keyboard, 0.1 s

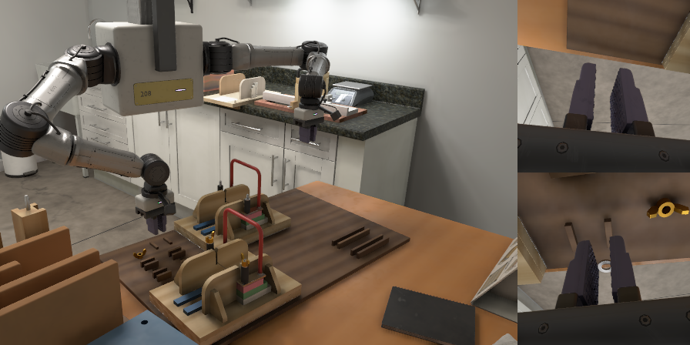R -269 620 1163, 1 100 -1, -70 0 -71, 15. L 175 448 1498, 0 100 0, -75 0 -67, 18. Base. Camera 698, 1 36 93, 100 -3 0

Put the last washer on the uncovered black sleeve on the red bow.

R> d6 r16 w7 q8 x3
